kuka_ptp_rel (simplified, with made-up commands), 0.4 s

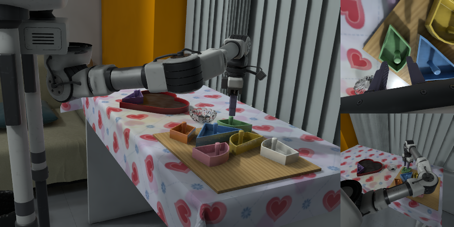R joints 43 101 -84 93 -79 95 -108, 773 43 85, 0 0 -100, -36 -93 0, 38. Torso joints 619. Base. Camera 284 -1081 456, 22 92 -31, 97 -22 4

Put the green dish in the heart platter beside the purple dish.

PTP_REL {A1 0.26, A2 -1.45, A3 -1.55, A4 1.14, A5 -1.50, A6 -1.60, A7 0.49}
